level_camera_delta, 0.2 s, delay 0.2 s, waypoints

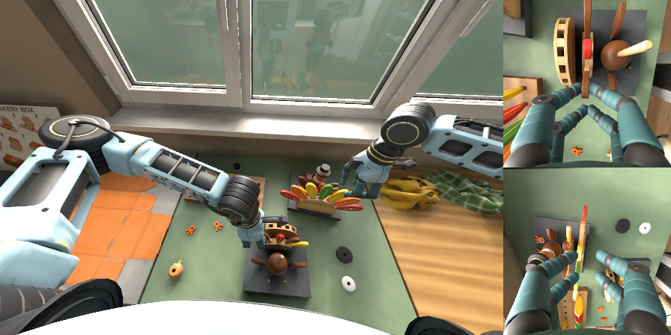R 290 416 257, 0 100 0, -9 0 -100, 24, tips 19 -20 131, 19 20 131, -19 20 131, -19 -20 131. L 14 506 153, 17 99 -1, -9 1 -100, 3, tips 19 8 131, 19 -12 131, -19 -4 130, -19 6 130. Base. Camera 635, 0 78 63, 100 0 0

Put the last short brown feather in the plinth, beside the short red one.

R500500500500500501501t500500500i500501500m500500500r500500500 L508515496503498499497t500486493i499523487m500521487r500480488 B500500500
